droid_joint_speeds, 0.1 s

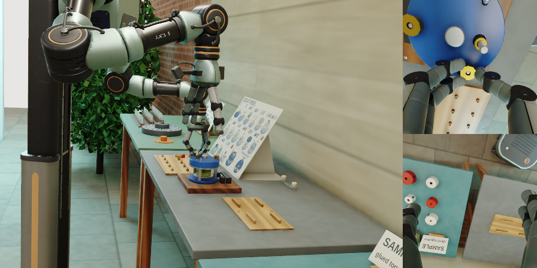R joints 0 54 125 59 -108 -91, 384 -370 349, 3 0 -100, -50 87 -1, 126, tips 0 -75 146, 12 74 147, -12 74 147. L joints -13 21 105 21 -91 32, 347 335 124, -1 0 -100, -90 -44 0, 9, tips 0 14 145, 12 -14 146, -12 -11 146. Torso joints 930. Base. Camera 407 -1477 519, -2 98 -18, 100 4 7

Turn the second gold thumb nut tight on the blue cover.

[0.00, -0.01, 0.00, 0.00, 0.00, 0.00, 0.00, 0.000, 0.000, 0.000, 0.000, 0.000, 0.000, 0.000, 0.000, 0.000, 0.00, 0.00, 0.00, -0.01, -0.01, -1.26, 1.00, 0.000, 0.000, 0.000, 0.000, 0.011, -0.008, 0.000, 0.000, 0.000, 0.000, 0.000, 0.000, 0.00]
